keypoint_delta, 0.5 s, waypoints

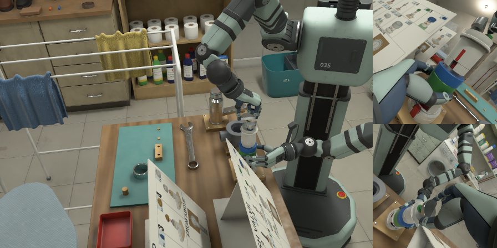R 159 708 919, 0 100 0, 100 0 5, 27, tips 12 10 105, 12 63 105, 5 38 53, -9 35 47. L 166 858 911, -91 8 40, 40 2 91, 51, tips 17 -8 105, 20 -73 107, 6 -72 105, -9 -37 47. Base. Camera 950, -3 62 78, 100 6 0

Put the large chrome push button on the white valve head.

R505509500510500499480501500t500513499i501489498m500500500r500500500 L499506500494503486506505513t499461488i498511500m498523494r500500500 B500500500
